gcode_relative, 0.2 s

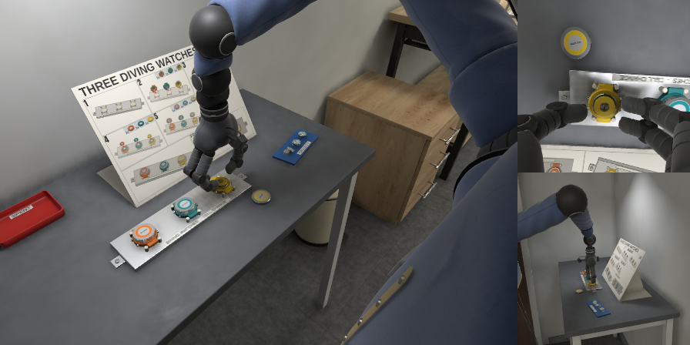R 628 -144 927, 0 0 -100, 1 100 0, 41, tips 0 -32 159, 15 31 160, -15 31 160. Base. Camera 109 281 1511, 51 -56 -65, -74 -68 0

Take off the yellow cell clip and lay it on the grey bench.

G91 G1 X-0.5 Y0.4 Z-7.2 A0.0 B0.0 C0.0 S33.5
M100 (thumb) 0.0 0.0 -0.5
M100 (index) 0.0 -0.1 -0.5
M100 (middle) 0.0 -0.1 -0.5
